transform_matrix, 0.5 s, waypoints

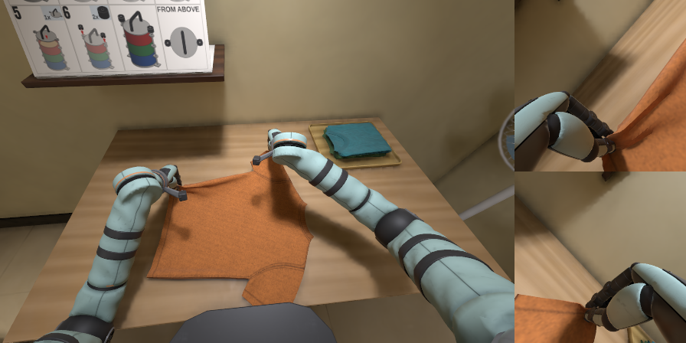R 621 -103 874, 31 0 -95, 95 0 31, 0, tips 14 33 105, 18 41 105, 4 40 106. L 524 203 831, 14 0 -99, -99 0 -14, 0, tips 12 -31 105, 18 -42 105, 2 -41 105. Base. Head -5 42. Camera 158 -7 1333, 62 -7 -78, -9 -100 1
right matrix: -0.003 0.950 0.312 0.621 1.000 0.004 -0.002 -0.103 -0.004 0.312 -0.950 0.874; gripper: 0.000; thumb: 0.014 0.033 0.105; index: 0.018 0.041 0.105; middle: 0.004 0.040 0.106
left matrix: 0.002 -0.991 0.136 0.524 -1.000 -0.001 0.002 0.203 -0.002 -0.136 -0.991 0.831; gripper: 0.000; thumb: 0.012 -0.031 0.105; index: 0.018 -0.042 0.105; middle: 0.002 -0.041 0.105
base: 0.000 0.000 0.000
head: -0.088 0.733

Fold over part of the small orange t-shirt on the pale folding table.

right matrix: -0.001 0.964 0.265 0.652 1.000 0.002 -0.002 -0.105 -0.003 0.265 -0.964 0.857; thumb: 0.014 0.045 0.100; index: 0.017 0.035 0.103; middle: 0.004 0.034 0.103
left matrix: 0.001 -0.996 0.092 0.554 -1.000 -0.001 0.006 0.203 -0.006 -0.092 -0.996 0.822; thumb: 0.015 -0.053 0.096; index: 0.016 -0.027 0.098; middle: 0.004 -0.034 0.101
